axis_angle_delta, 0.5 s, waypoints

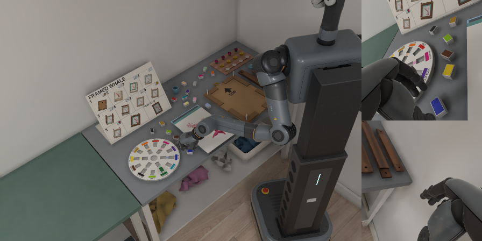R 292 -172 940, 1 1 -100, 92 -39 1, 96, tips 17 -13 122, 29 106 123, 6 107 125, -18 107 121. L 104 576 856, 0 -1 -100, -35 -94 1, 41, tips 17 -18 123, 26 -76 125, 6 -75 125, -13 -40 67. Base. Camera -1047 619 2252, 69 -1 -72, -12 -99 -10

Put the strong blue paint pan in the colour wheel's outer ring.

right position: 0.0 0.0 0.0; thumb: 0.0 0.0 0.0; ring: 0.0 0.0 0.0
left position: 0.4 -0.5 -0.6; rotation: -0.03 -0.08 1.00 1.1; gripper: 4.0; thumb: 0.0 0.0 0.0; index: 0.0 0.0 0.0; middle: 0.0 0.0 0.0; ring: 0.0 0.0 0.0
